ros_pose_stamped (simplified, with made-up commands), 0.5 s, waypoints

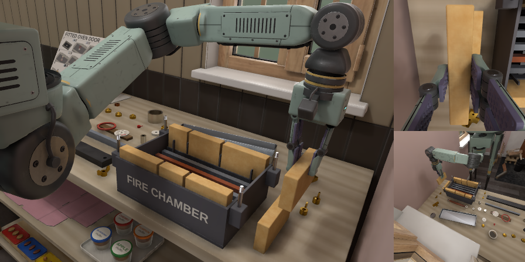R 590 -301 189, 0 1 -100, 0 100 1, 25. Base. Camera 57 -407 463, 76 51 -41, 57 -82 6
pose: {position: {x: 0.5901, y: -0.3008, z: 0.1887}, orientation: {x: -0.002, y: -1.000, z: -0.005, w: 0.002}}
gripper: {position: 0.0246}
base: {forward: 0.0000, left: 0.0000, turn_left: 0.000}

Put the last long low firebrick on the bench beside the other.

pose: {position: {x: 0.5897, y: -0.3353, z: 0.0888}, orientation: {x: -0.002, y: -1.000, z: -0.001, w: 0.000}}
gripper: {position: 0.0000}
base: {forward: 0.0000, left: 0.0001, turn_left: 0.000}
